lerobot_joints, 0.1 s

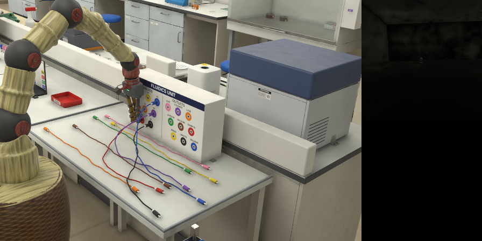R joints -13 19 29 83 -3 41 15, 660 143 75, 14 0 -99, 1 -100 0, 12. Torso joints 131. Base. Camera -499 -1369 889, 63 67 -39, 74 -67 4
{"j1.pos": -13.4, "j2.pos": 18.8, "j3.pos": 29.1, "j4.pos": 83.2, "j5.pos": -2.6, "j6.pos": 40.7, "j7.pos": 14.7, "grip.pos": 9, "t1.pos": 131.1, "forward.pos": 0.0, "left.pos": 0.0, "turn_left.pos": 0.0}

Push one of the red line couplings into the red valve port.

{"j1.pos": -13.3, "j2.pos": 18.7, "j3.pos": 29.2, "j4.pos": 83.2, "j5.pos": -2.4, "j6.pos": 40.4, "j7.pos": 14.6, "grip.pos": 0, "t1.pos": 131.2, "forward.pos": 0.2, "left.pos": 0.2, "turn_left.pos": 0.0}
